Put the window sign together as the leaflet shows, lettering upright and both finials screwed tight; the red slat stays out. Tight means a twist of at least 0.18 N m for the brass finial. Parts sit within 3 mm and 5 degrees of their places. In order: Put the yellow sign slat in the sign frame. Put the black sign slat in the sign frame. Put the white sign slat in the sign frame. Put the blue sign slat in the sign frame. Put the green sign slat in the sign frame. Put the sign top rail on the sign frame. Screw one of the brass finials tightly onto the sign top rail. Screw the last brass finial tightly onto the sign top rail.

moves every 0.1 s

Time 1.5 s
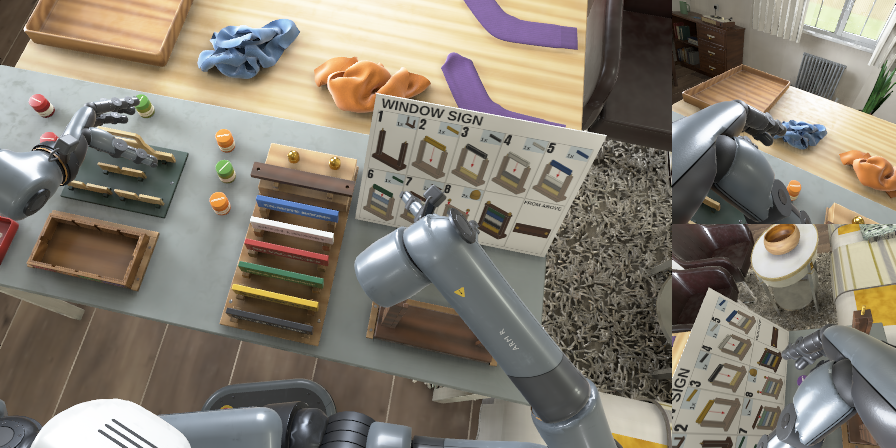C570 R540677321497562578585543469096t517487622i529606624m506607625r482607621e576663232 L420681360568567530542498409096t517513622i529394624m506393625r482393621e338696277

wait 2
Rr501490501
Rr504458495
Rr505436468
Rr504446448
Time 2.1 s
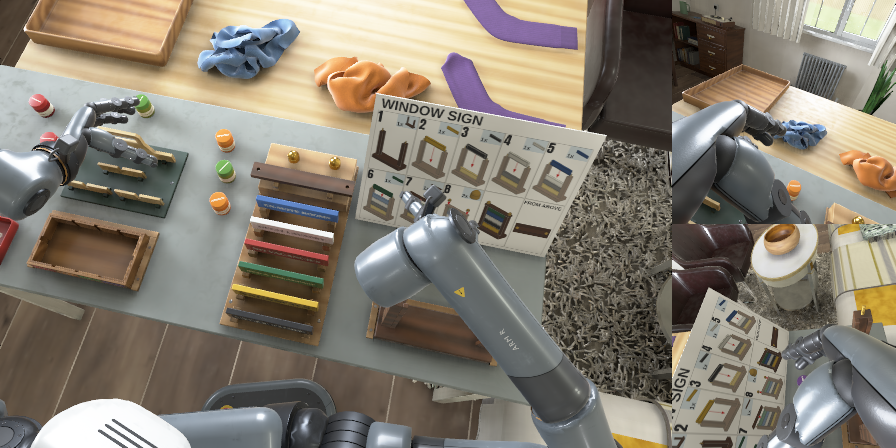C570 R540677321497562578585543469096t517487622i529606624m506607625r486566616e576663232 L420681360568567530542498409096t517513622i529394624m506393625r482393621e338696277

Rr501474452
hold
Rr500500492
Rr500500497
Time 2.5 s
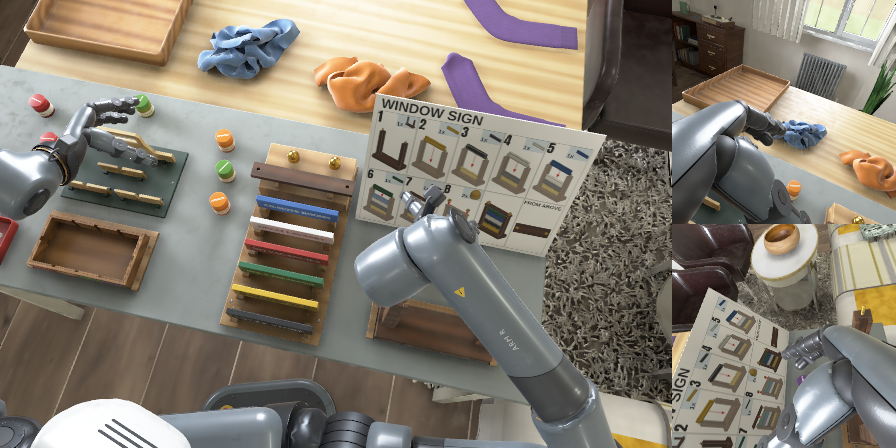C570 R540677321497562578585543469096t517487622i529606624m506607625r487540568e576663232 L420681360568567530542498409096t517513622i529394624m506393625r482393621e338696277

R500499500t500506502i499494501m500494500r500500499
R500498500t500511502i499489501m500488500
R500497500t500512502i499489501m500488500
Rt500511500i499488500m500488500
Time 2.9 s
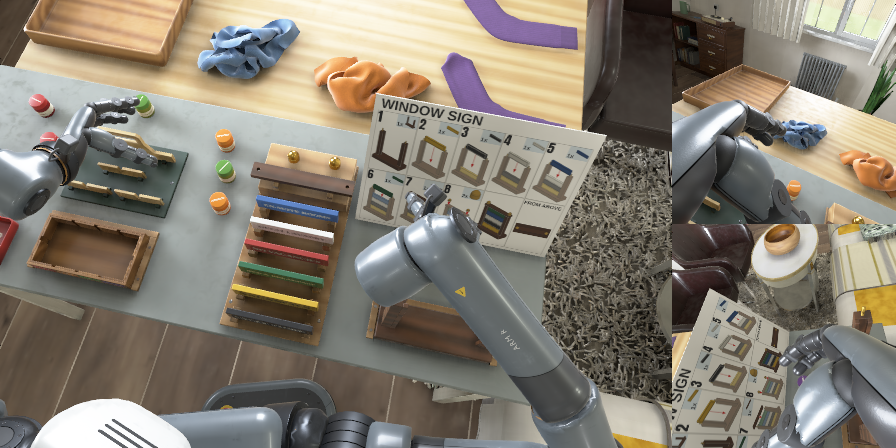C570 R540677321497562578585543469080t517498624i528595625m506596625r487540567e576663232 L420681360568567530542498409096t517513622i529394624m506393625r482393621e338696277

Rt500510500i499488500m500488500
Rt500509500i499489500m500488500
Rt500511500i499489500m500488500
Rt500510500i499488500m500488500
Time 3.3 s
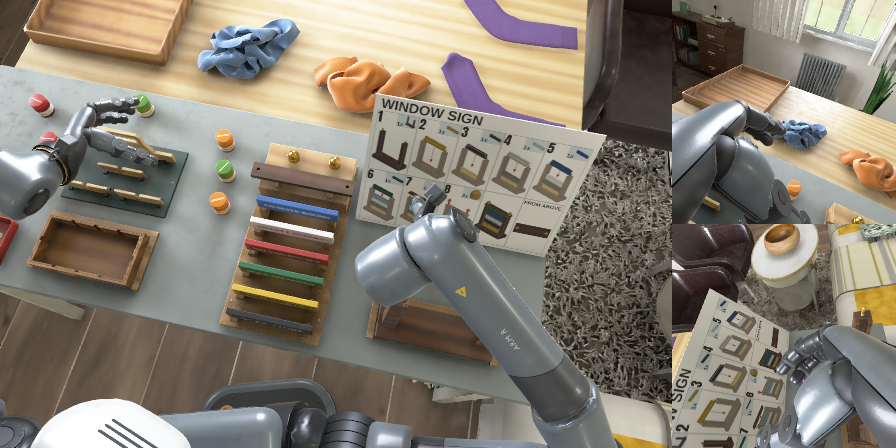C570 R540677321497562578585543469054t517510624i527581625m506581625r487540567e576663232 L420681360568567530542498409096t517513622i529394624m506393625r482393621e338696277

Rt500509500i499488500m500488500 L500499500
R500494500t500509500i499489500m500488500e501497502 L500494500e500494500
R500486500t500509500i499494500m500495500e501488502 L500486500e500486500
R500480500t500510500i500496500m500495500e500480500 L500479499e500479500
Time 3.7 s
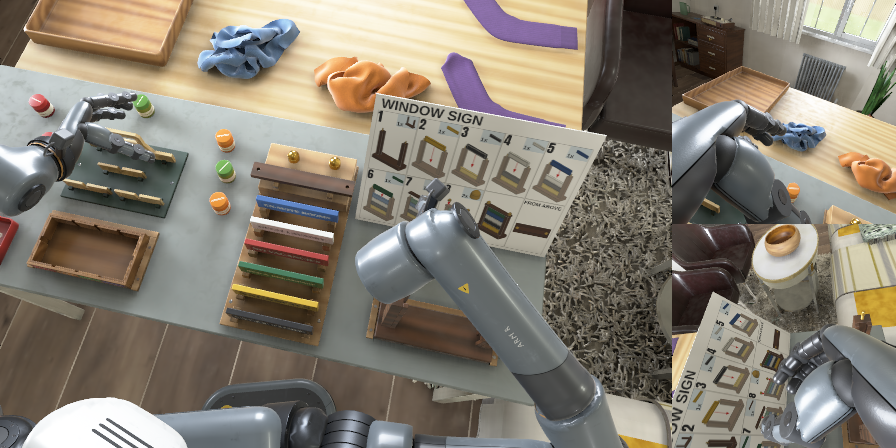C570 R540672321497562578585543469032t517521624i525569625m506569625r487540567e576661233 L420677360568567530542498409096t517513622i529394624m506393625r482393621e338693277

R500479499t500503499i500496499m500497499r500500499e500479500 L500478499e500479500
R500481499t501513497i499491498m500491498r500500498e500481500 L500482499e500481499
R500489500t500501500i500499500m500499500r500501500e500488499 L500490500e500489499
Rt500510498i500497499m500497499r500500499
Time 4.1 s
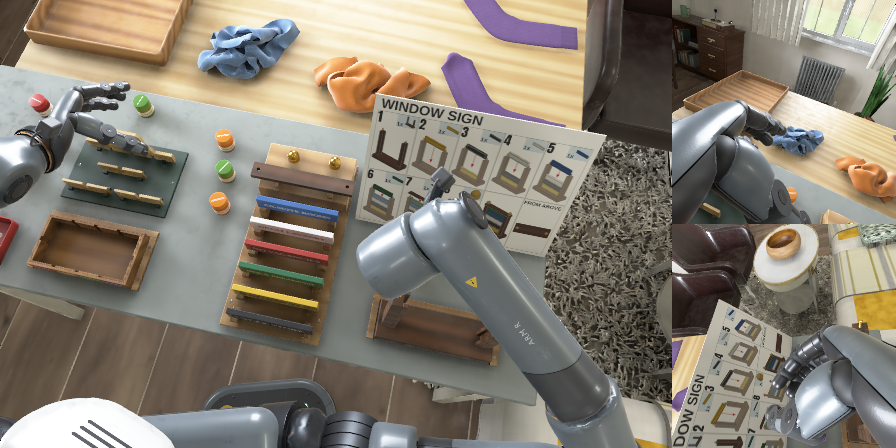C570 R540666321497562578585543469017t518529622i525562624m506563623r487540566e576653232 L420670360568567530542498409096t517513622i529394623m506393625r482393621e338686277

Rt499497501i500505501m500504501r500500501
hold
hold
hold
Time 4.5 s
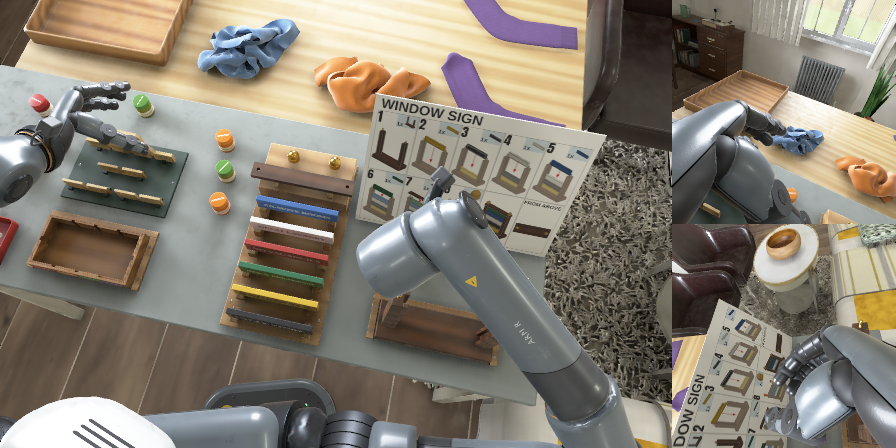C570 R540666321497562578585543469023t517527623i525567625m506567624r487540566e576653232 L420670360568567530542498409096t517513622i529394624m506393625r482393621e338686277

B496500500
B485500500
B470500500
B456500500
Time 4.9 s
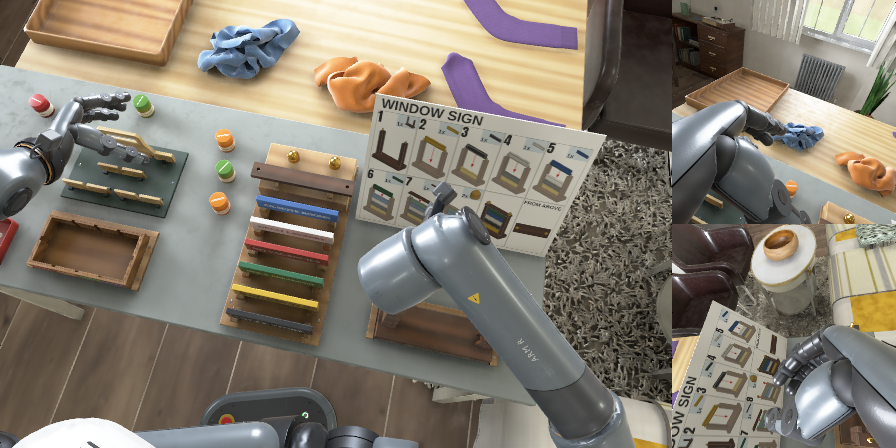C570 R541667317497563578585543469024t517527623i525567625m506567624r487540566e577653226 L421671356568567529542497409096t517513622i529394623m506393625r482393621e339686270

B447500500
B442500500
B442500500
B446500500
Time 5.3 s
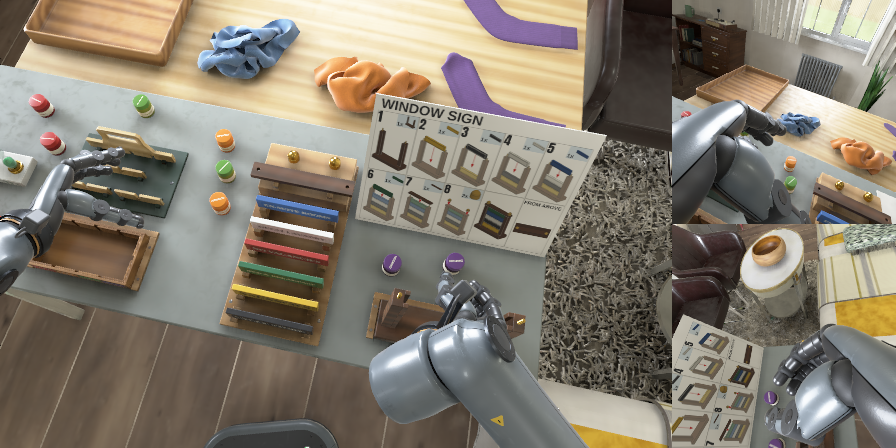C570 R543666288497562578585543469024t517527623i525567625m506567624r487540566e579653202 L423670327568567530542498409096t517513622i529394623m506393625r482393621e340686247

B454500500
B465500500
B480500500
hold
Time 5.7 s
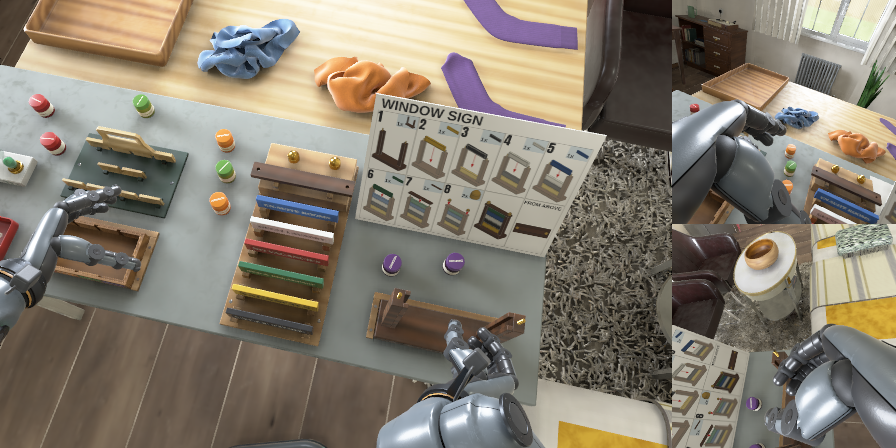C570 R544666274497562579585543469024t517527623i525567625m506567624r487540566e580653187 L424669313568567530542498409096t517513622i529394623m506393625r482393621e342686231

hold
hold
hold
hold
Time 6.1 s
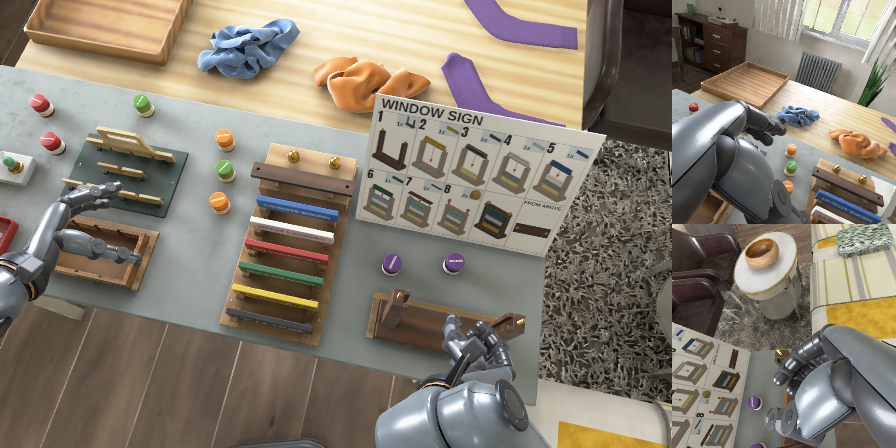C570 R544666276497562578585543469024t517527623i525567625m506567624r487540566e580653187 L424670315568567530542498409096t517513622i529394623m506393625r482393621e342686231

L500498497
hold
hold
hold
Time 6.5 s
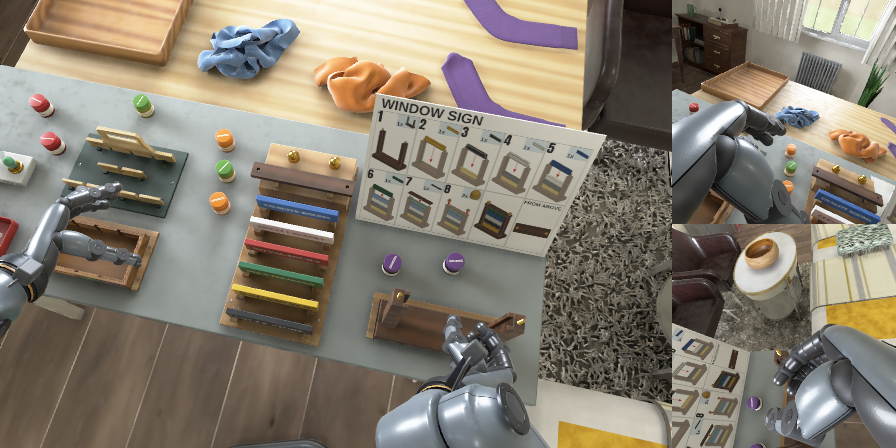C570 R544666276497562578585543469024t517527623i525567625m506567624r487540566e580653187 L424670315568567530542498409096t517513622i529394623m506393625r482393621e342686231

hold
hold
R500500500
R500501501500499500500
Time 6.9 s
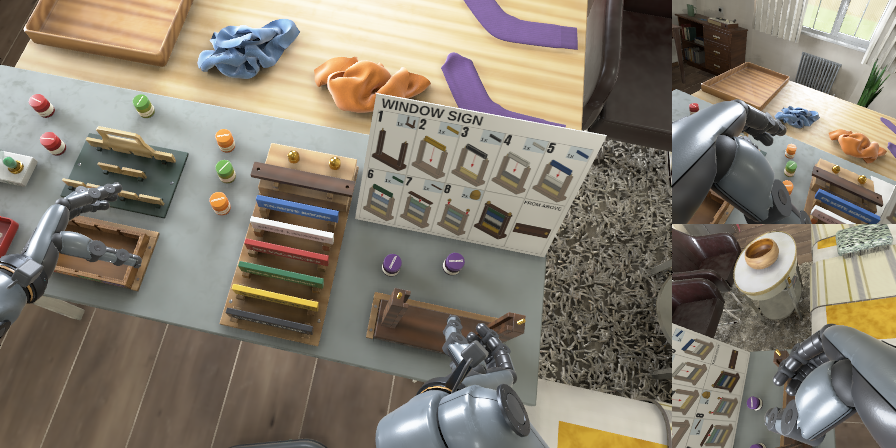C570 R544666276497562578585543469024t517527623i525567625m506567624r487540566e580653187 L424670315568567530542498409096t517513622i529394623m506393625r482393621e342686231

R499502502499499501500
R499503502499498501500e501505502
R499504503499497501500e501507503
R499504504499497501500e502508503
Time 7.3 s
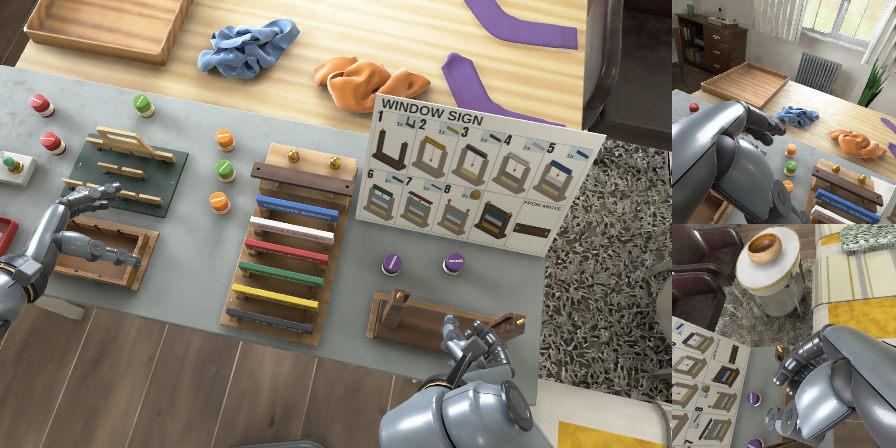C570 R544668277493563577585544472024t517527623i525567625m506567624r487540566e580655188 L424670315568567530542498409096t517513622i529394623m506393625r482393621e342686231

R498505505499496502500e501508504
R497506506499495502500e501509504
R496507507499495502500e501509506
R494508508498494502500e502511508
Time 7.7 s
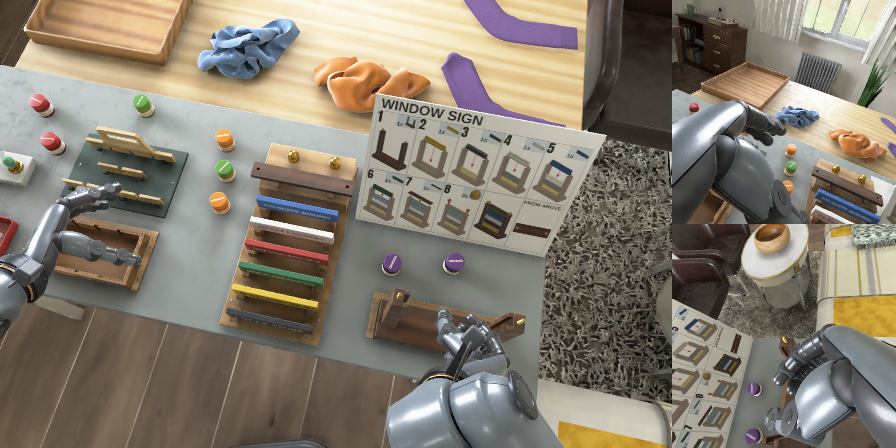C570 R542670280486564575586546477024t517527623i525567625m506567624r487540566e581659190 L424670315568567530542498409096t517513622i529394623m506393625r482393621e342686231

R493508509498492502500e501512509
R491509510498491502500e501513510
R489509511498491502500e501512512
R487509512499490502500e500512513
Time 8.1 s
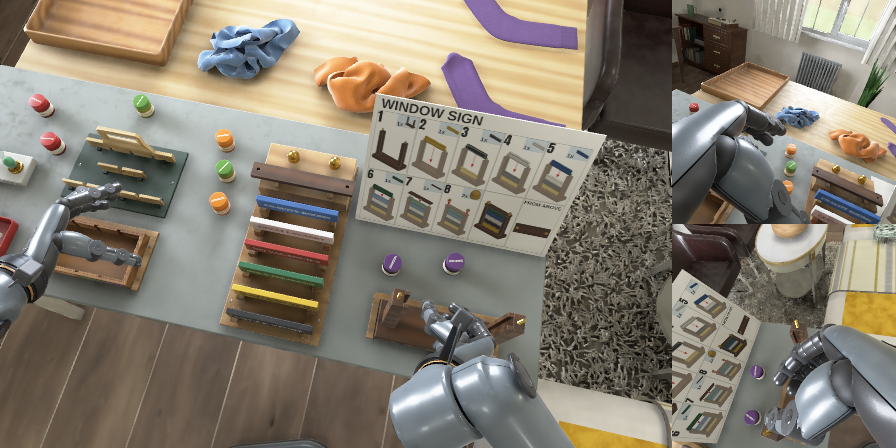C570 R537674284475566570587548486024t517527623i525567625m506567624r487540566e582664194 L424670315568567530542498409096t517513622i529394623m506393625r482393621e342686231

R485509513499489502500e500513514
R482510514498488502500e500513517
R479510514498487502500e499513520
R476509514499486501500e498513521 Le500502500
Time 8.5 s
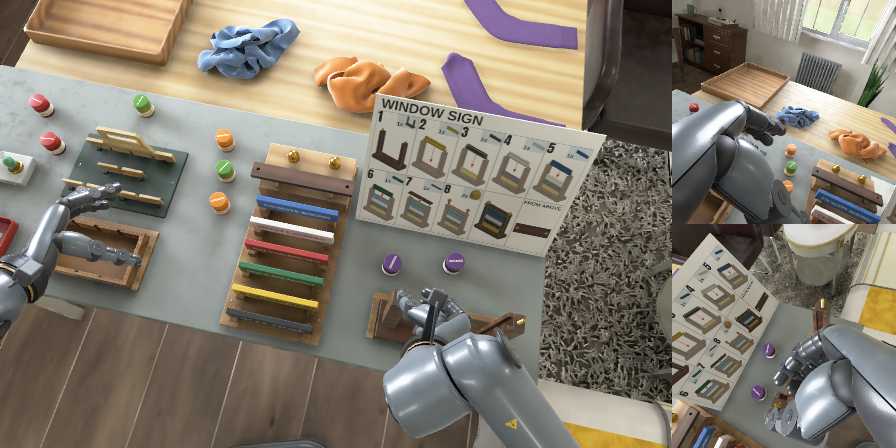C570 R529679290461567563587550501024t517527623i525567625m506567624r487540566e581669201 L424670315568567530542498409096t517513622i529394623m506393625r482393621e342686231

R473508515499485500500e498513523
R471507515499484500500e496508524
R468507513499483499500e495507525
R466506512499482498500e493507528
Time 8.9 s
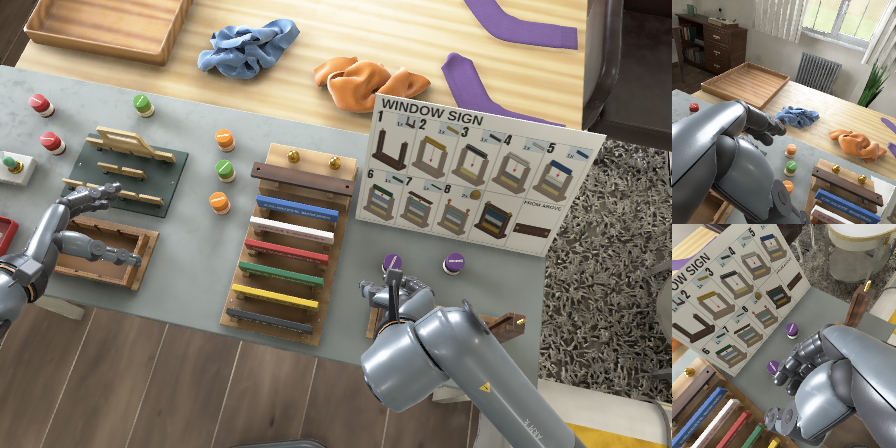C570 R515682296448569550585548521024t517527623i525567625m506567624r487540566e580672212 L424670315568567530542498409096t517513622i529394623m506393625r482393621e342686231

R464505512499482497500e493504529
R463505511500481497500e491502528
R461504509501481496500e491499527
R461504506501481494500e490493527
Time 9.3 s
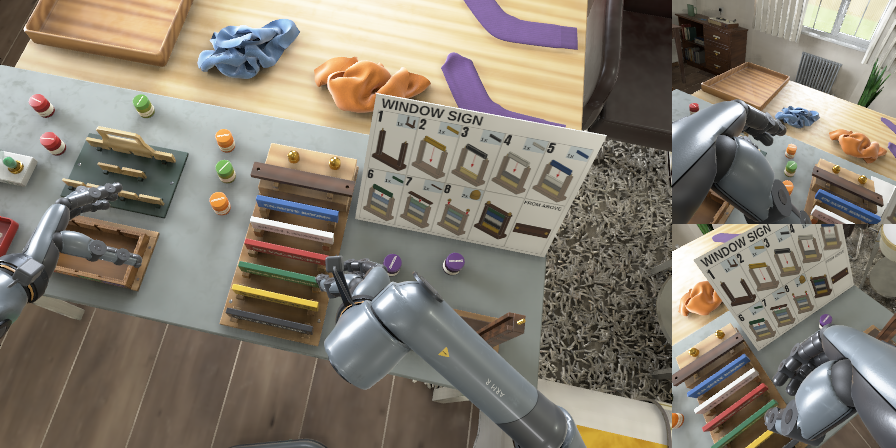C570 R499684299441573534579543544024t517527623i525567625m506567624r487540566e576672225 L424670315568567530542498409096t517513622i529394623m506393625r482393621e342686231

R462503505501481493500e487490528
R463504503501481493500e488489525
R465504502501482492500e488485524
R468504501502482490500e486483523 Le500499500
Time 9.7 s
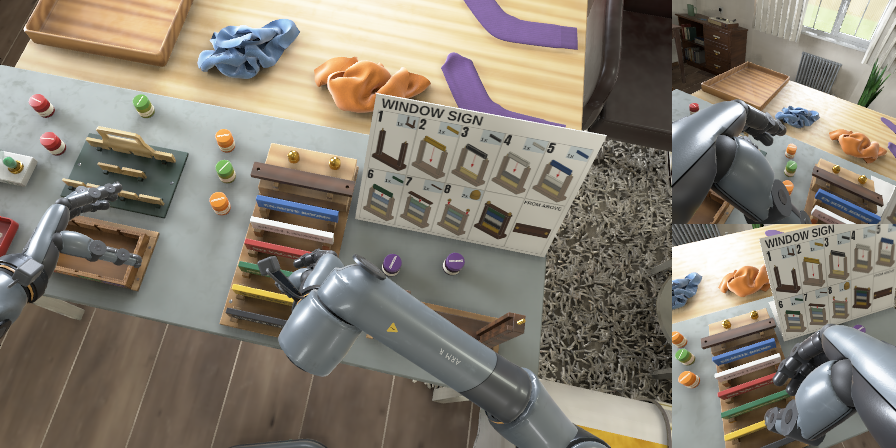C570 R485686300442579521570535562024t517527623i525567625m506567624r487540566e570667236 L424670315568567530542498409096t517513622i529394623m506393625r482393621e342686231

R470503500502483489500e486481521
R473504499502484489500e485479519
R477504500502485489500e487477515
R481504500503486488500e487477513
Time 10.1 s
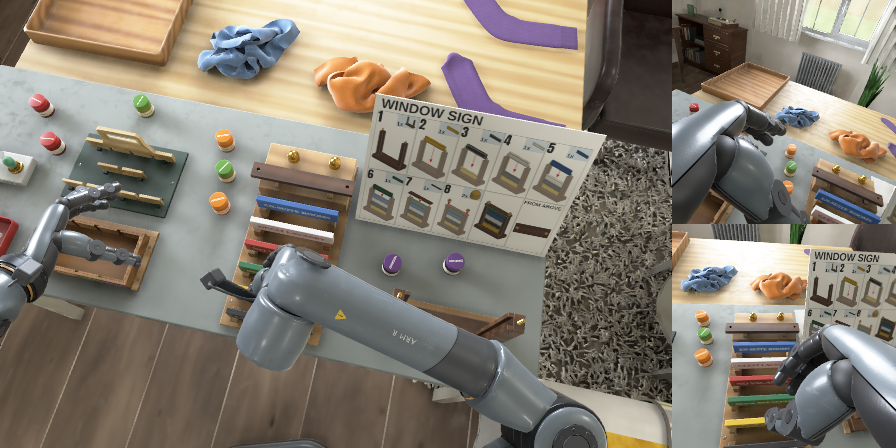C570 R473689300454589510556520580024t517527623i525567625m506567624r487540566e564658245 L424670315568567530542498409096t517513622i529394623m506393625r482393621e342686231

R484504499503487488500e486476511
R487503500503488488500e486476509
R490503501503489488500e487477507
R494502502503490488500e487477505
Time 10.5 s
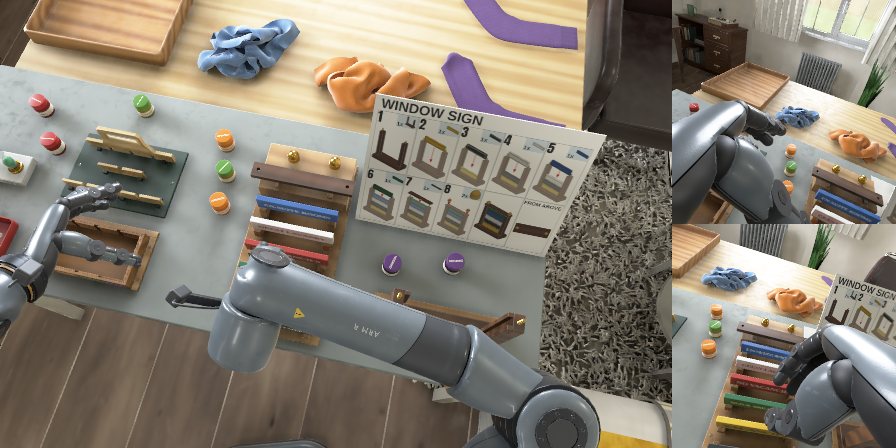C570 R468690300470595507544507590024t517527623i525567625m506567624r487540566e558648249 L424670315568567530542498409096t517513622i529394623m506393625r482393621e342686231

R497502503503491488500e487476503
R499501503503493488500e489478502
R501500503503494489500e490479500
R502499504503494490500e491480498
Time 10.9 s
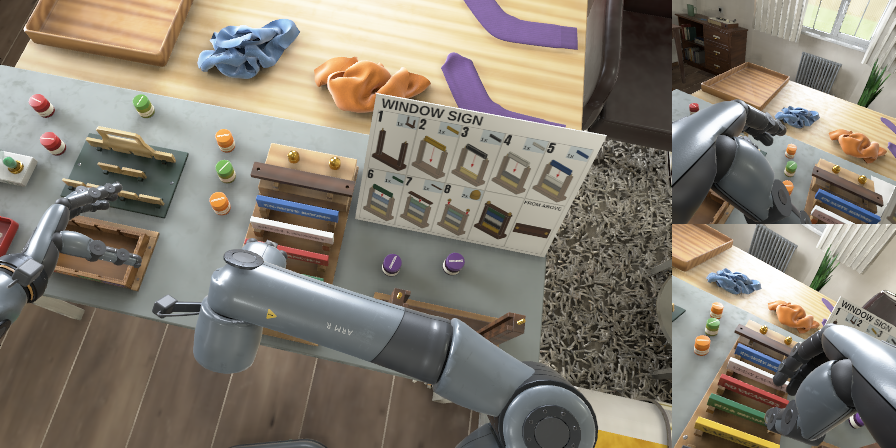C570 R468691302486599509534497594024t517527623i525567625m506567624r487540566e553638250 L424670315568567530542498409096t517513622i529394623m506393625r482393621e342686231

R503499504503495491500e492482498
R504499504503496492500e493485498
R504498504502497493500e493486497
R504498503502498493500e494487497
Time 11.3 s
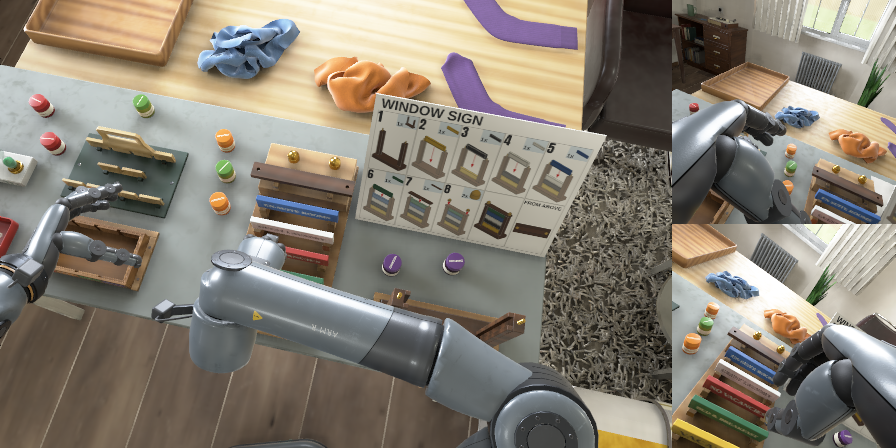C570 R470690304497599512528490596024t517527623i525567625m506567624r487540566e550631249 L424670315568567530542498409096t517513622i529394623m506393625r482393621e342686231

R504498503502498494500e495490498
R504498502501499496500e497493498
R503499502501499497500e498495498
R502500501e498496499
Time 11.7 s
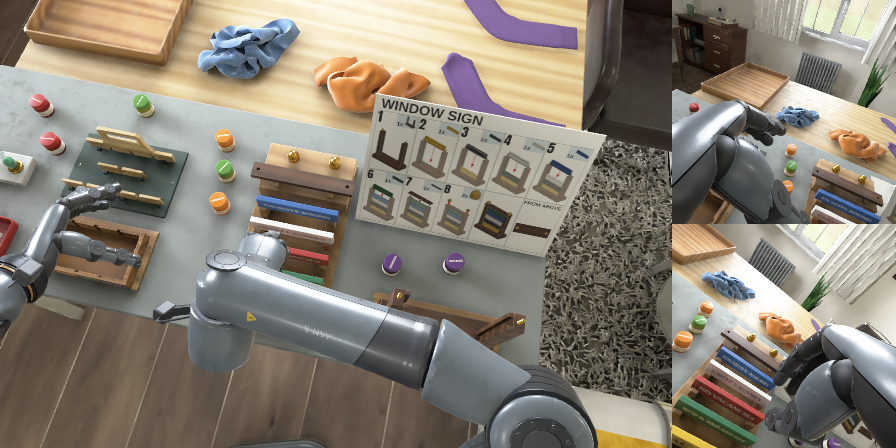C570 R472690305503599514525486596024t517527623i525567625m506567624r487540566e548628248 L424670315568567530542498409096t517513622i529394623m506393625r482393621e342686231

R501499500
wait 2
R500500500
hold
R500503500
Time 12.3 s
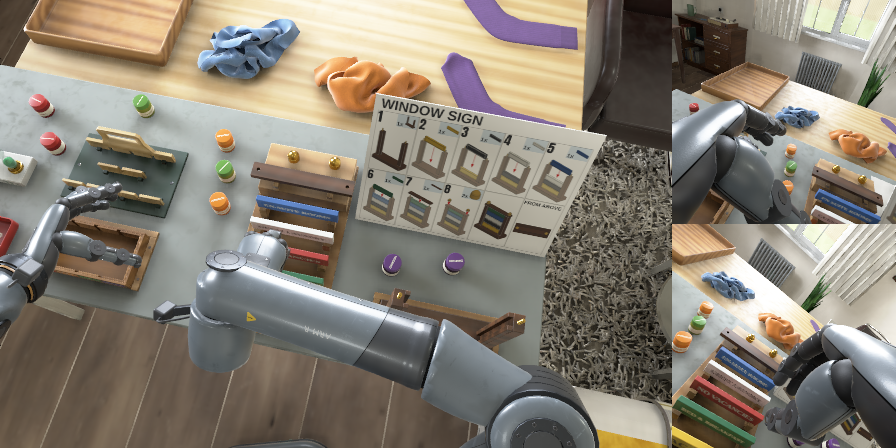C570 R472690305503599514525486596024t517527623i525567625m506567624r487540566e548628248 L424670315568567530542498409096t517513622i529394623m506393625r482393621e342686231

R500509500
R499521500
R499534501
R498544502
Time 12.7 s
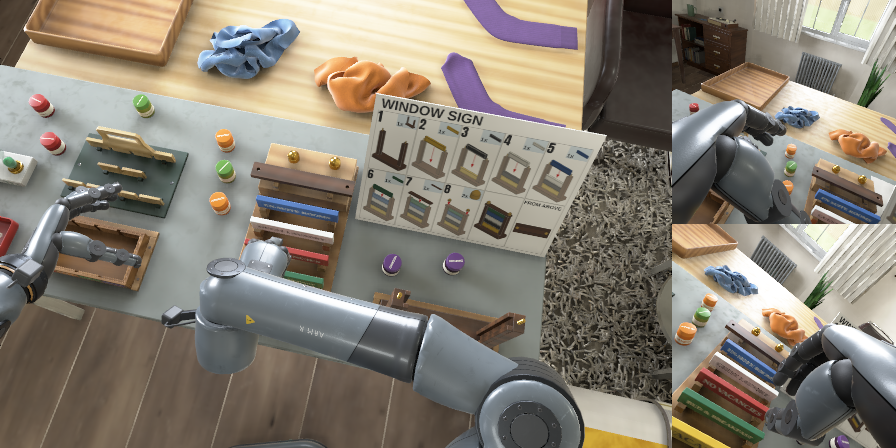C570 R472701305503599514525486596024t517527623i525567625m506567624r487540566e547630251 L424670315568567530542498409096t517513622i529394623m506393625r482393621e342686231

R498551502
R498553501
R498554501500500499500
R498552501e486519517
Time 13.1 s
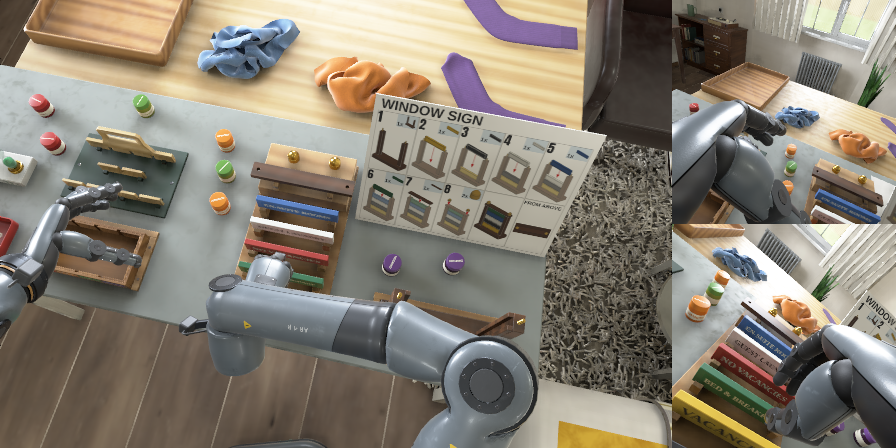C570 R471724306504599513525486596024t517527623i525567625m506567624r487540566e542639258 L424670315568567530542498409096t517513622i529394623m506393625r482393621e342686231

R498548501
R499538501
R500525501
R500513500
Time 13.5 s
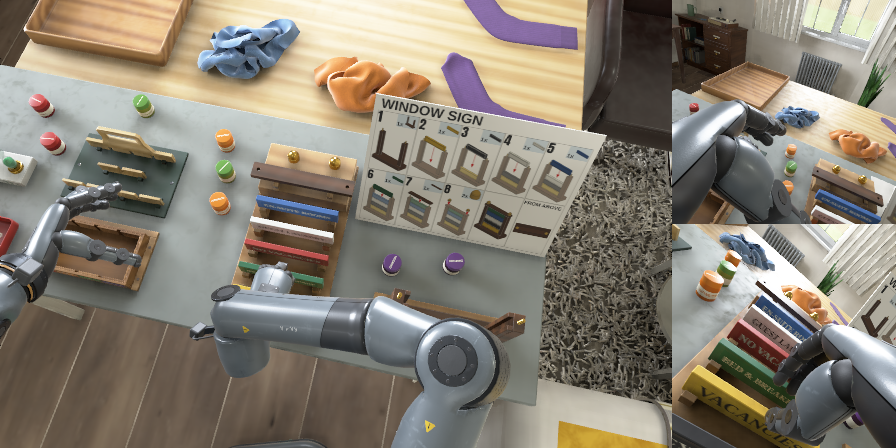C570 R471738307504599513525486596024t517527623i525567625m506567624r487540566e537646264 L424670315568567530542498409096t517513622i529394623m506393625r482393621e342686231

R500505499
hold
hold
hold
R500503500500500501500
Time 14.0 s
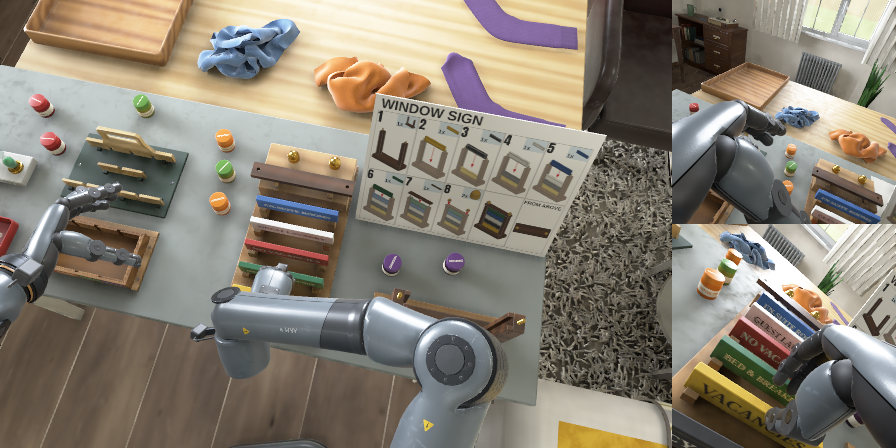C570 R471739306504599513525486596024t517527623i525567625m506567624r487540566e537647264 L424670315568567530542498409096t517513622i529394623m506393625r482393621e342686231

R500508500
R501515500
R501519500
R500517499
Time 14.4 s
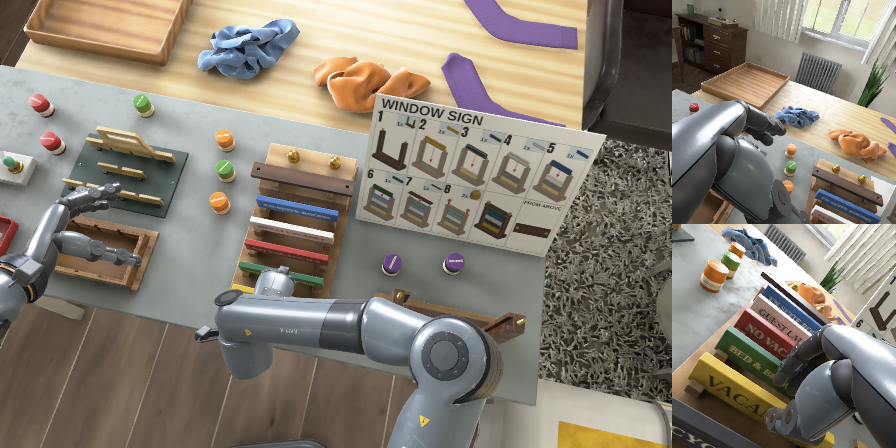C570 R471745306503599513525486596024t517527623i525567625m506567624r487540566e536651265 L424670315568567530542498409096t517513622i529394623m506393625r482393621e342686231

R500511500
R500506500
hold
hold
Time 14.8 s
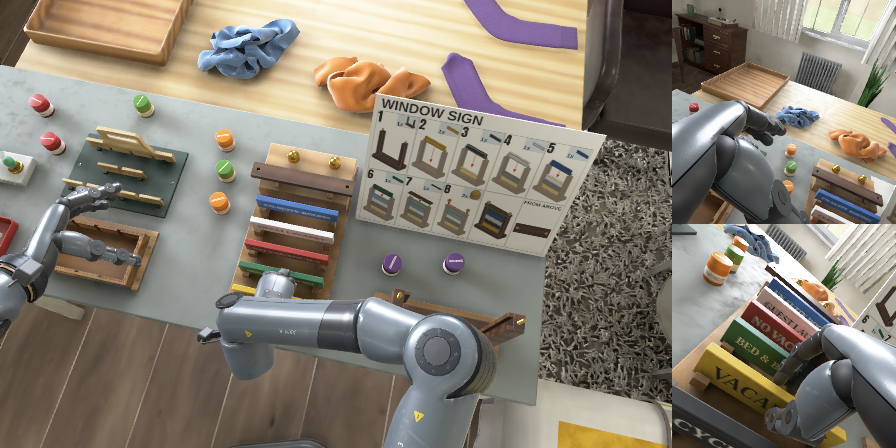C570 R471748307503599513525486596024t517527623i525567625m506567624r487540566e535652266 L424670315568567530542498409096t517513622i529394623m506393625r482393621e342686231

hold
Rt500505500i500495500m500495500
hold
Rt500505500i500495500m500495500
Rt500504500i499495500m500495500
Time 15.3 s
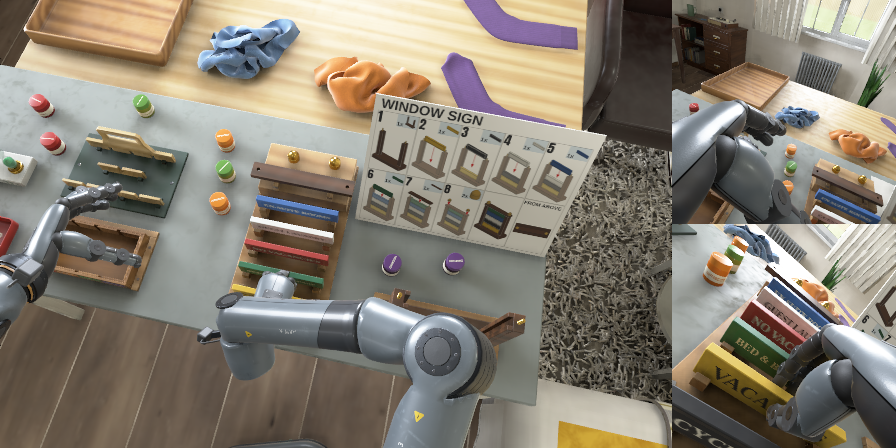C570 R471748307503599513525486596015t517531623i525563625m506562624r487540566e535652266 L424670315568567530542498409096t517513622i529394623m506393625r482393621e342686231

Rt500504500i500495500m500495500
Rt500504500i499495500m500495500
Rt500499500i499494500m500499500
Rt500502499i500499499m500499499
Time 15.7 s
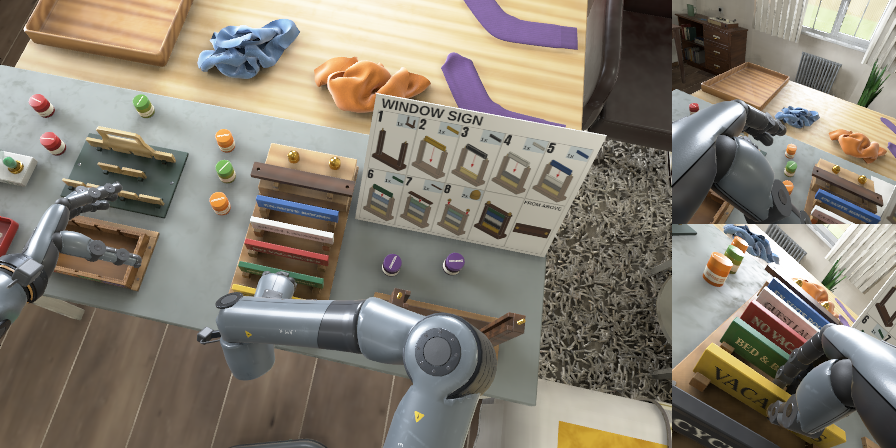C570 R471748307503599514525486596010t516532624i524558625m506559625r487540566e535652266 L424670315568567530542498409096t517513622i529394623m506393625r482393621e342686231

Rt501508497i500497498m500496498r500500499
Rt502515495i500495497m500494497r500500497
Rt502517495i499493498m500493497
Rm500493497r500500497
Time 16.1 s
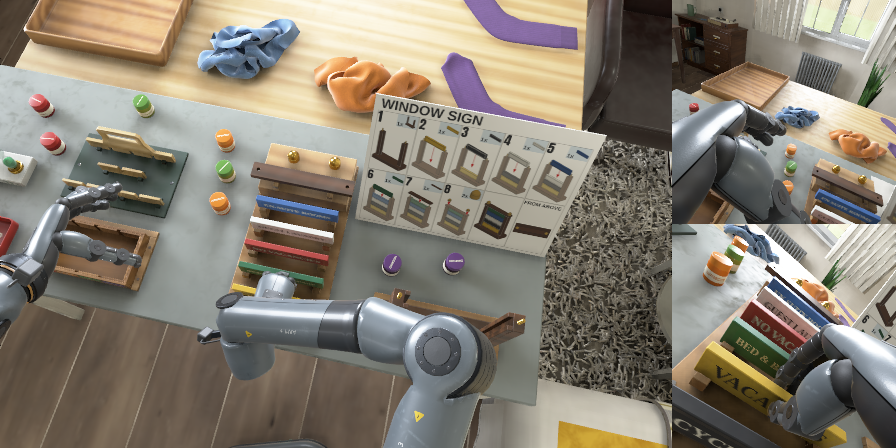C570 R471748307503599513525486596007t517534623i524558624m506558624r487540564e535652266 L424670315568567530542498409096t517513622i529394623m506393625r482393621e342686231

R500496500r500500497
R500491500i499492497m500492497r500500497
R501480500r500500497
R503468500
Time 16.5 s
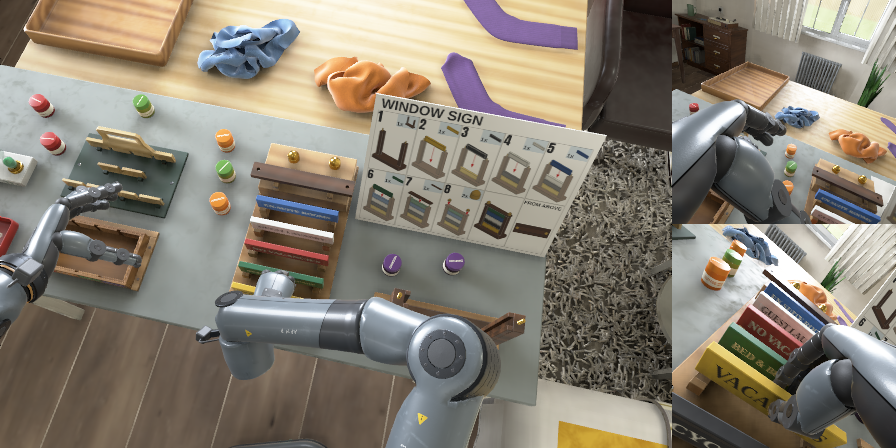C570 R471744307503599514525486596007t516534623i524557625m506558624r487540561e536650265 L424670315568567530542498409096t517513622i529394623m506393625r482393621e342686231

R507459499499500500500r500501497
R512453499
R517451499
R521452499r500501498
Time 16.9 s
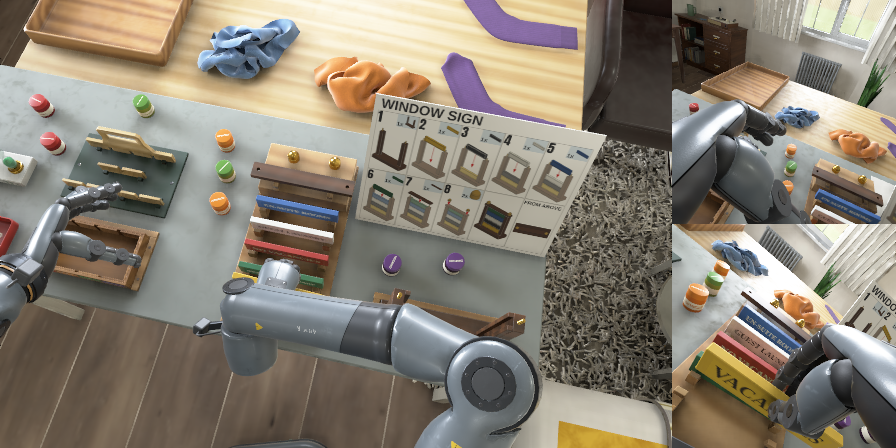C570 R476724306503599513525487596000t517538622i524555624m506555623r487541558e545640257 L424670315568567530542498409096t517513622i529394623m506393625r482393621e342686231

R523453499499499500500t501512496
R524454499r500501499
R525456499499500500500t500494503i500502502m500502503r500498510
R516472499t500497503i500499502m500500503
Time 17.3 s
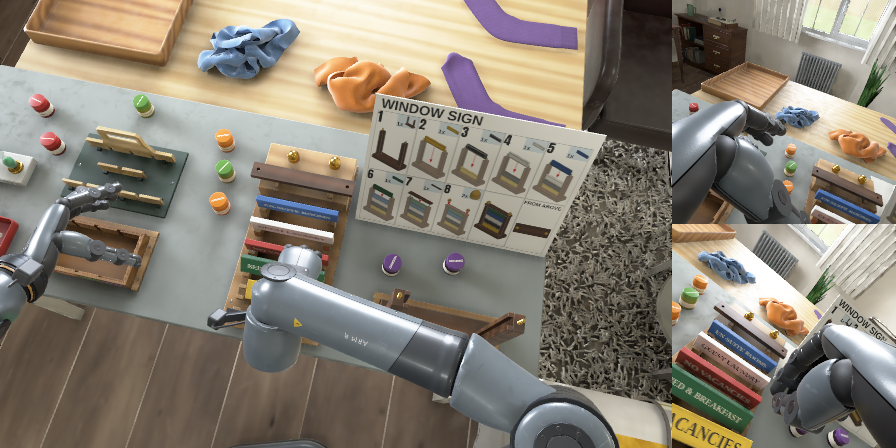C570 R486705306503599512524487596000t517543621i524554624m506552623r487541558e558634243 L424670315568567530542498409096t517513622i529394623m506393625r482393621e342686231

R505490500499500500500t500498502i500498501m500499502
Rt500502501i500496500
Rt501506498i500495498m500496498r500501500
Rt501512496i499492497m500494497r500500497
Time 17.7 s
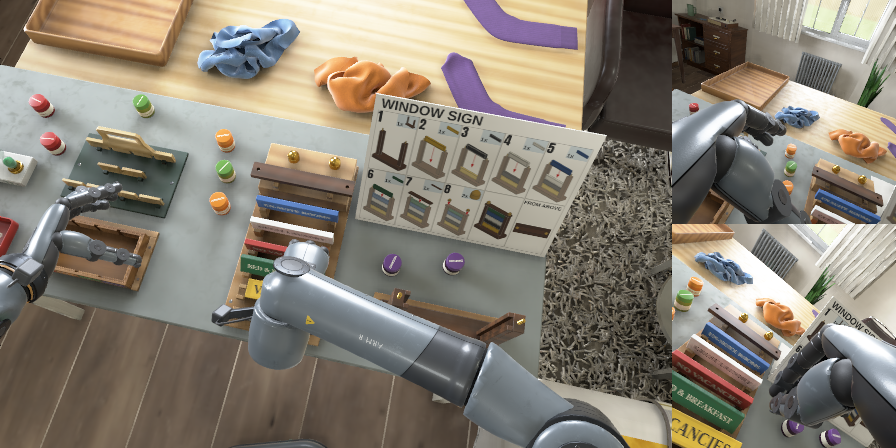C570 R487702306502599511524488596000t517541624i524553625m506551625r487540567e559633241 L424670315568567530542498409096t517513622i529394623m506393625r482393621e342686231

Rt501513495m500494497
Rt501508497i500495498m500497498r500500497
R500504500t501503499i500499500m500502500r500500499
R500510500499500499500t500490500i501511501m500513501r500500501
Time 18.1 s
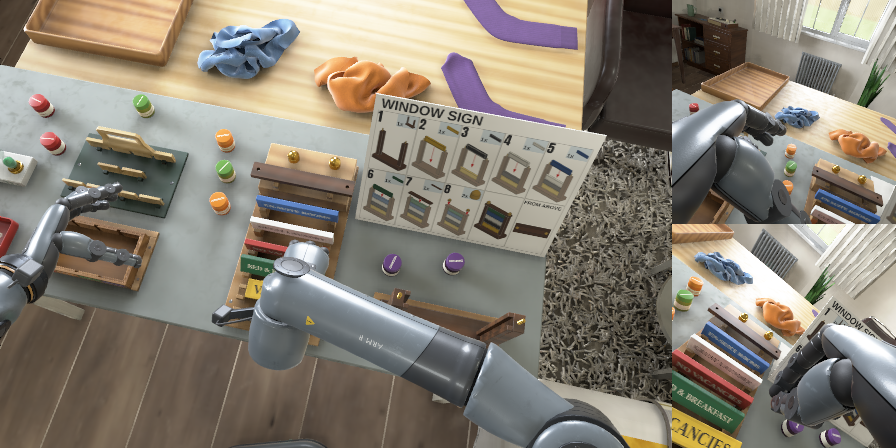C570 R487703306502599511524488596000t517542623i524552625m506550624r487540563e559634241 L424670315568567530542498409096t517513622i529394623m506393625r482393621e342686231

R500521501497500497500t500478501i502520501m500522502r500500503
R501533501495500496500t500478501i502520500m500523501r500500503
R501543501494499495500t500483500i501514499
R501549502494499495500i501508499
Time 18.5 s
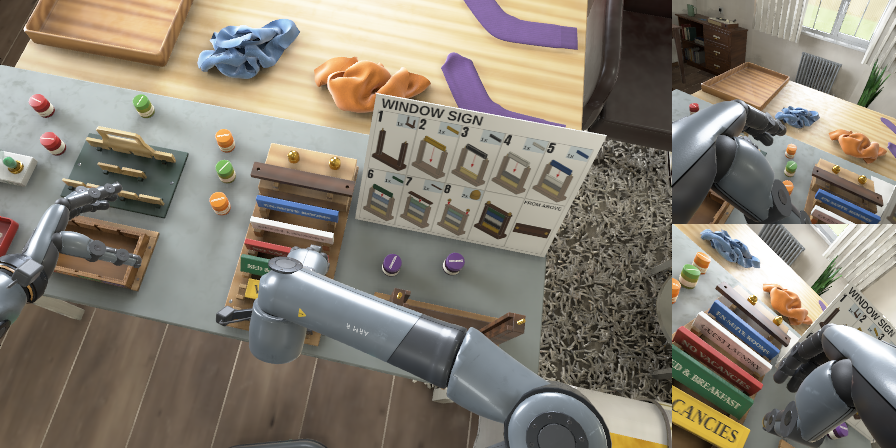C570 R488716306508600505523493597035t517521624i526572625m506574625r487540566e555637247 L424670315568567530542498409096t517513622i529394623m506393625r482393621e342686231

R500548502494499495500
R500543501495500496500i500502500e485514519
R501538500497500497500e487512515
R500534499
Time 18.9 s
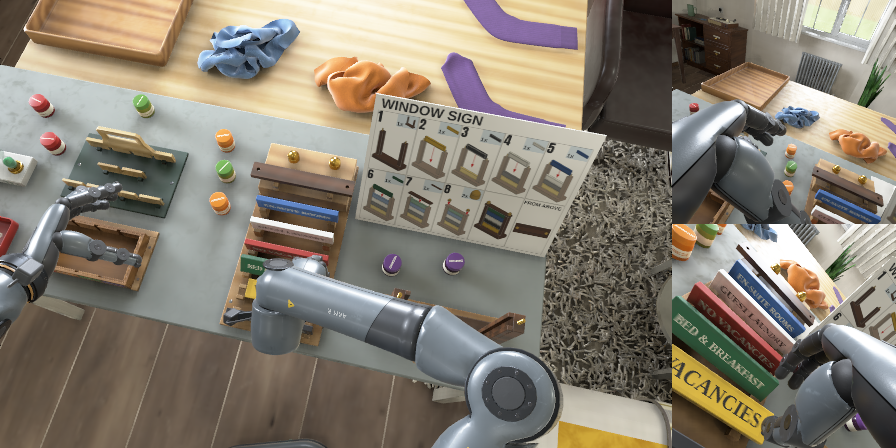C570 R488735306514599497523500597041t517518623i526576625m506576625r487540566e549644256 L424670315568567530542498409096t517513622i529394623m506393625r482393621e342686231

R500526500
R500518500500500501500
R501510500
hold
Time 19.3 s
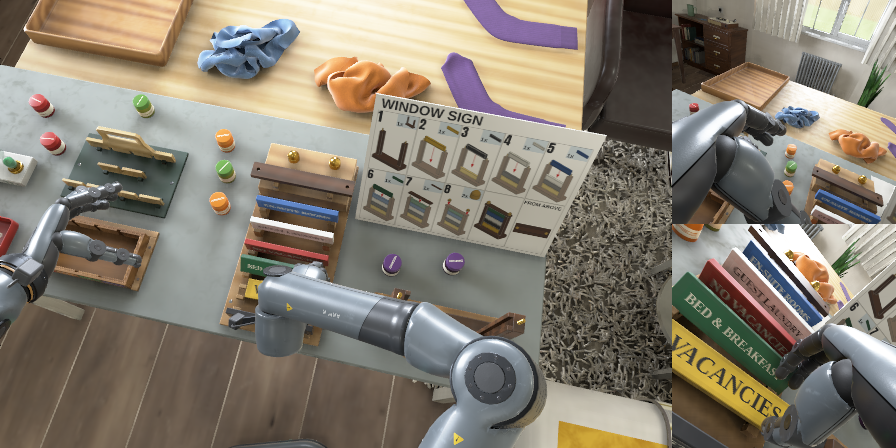C570 R488744306514599497523500597041t517518623i526576625m506576625r487540566e547648258 L424670315568567530542498409096t517513622i529394623m506393625r482393621e342686231

hold
hold
hold
R499504499
R499508499
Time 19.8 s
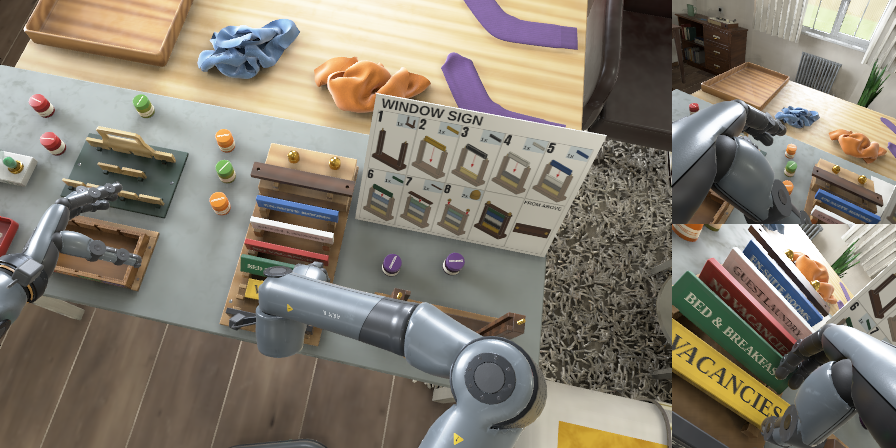C570 R488744306514599497523500597041t517518623i526576625m506576625r487540566e547648258 L424670315568567530542498409096t517513622i529394623m506393625r482393621e342686231

R500509498
R500508498
R500506498
R501505499
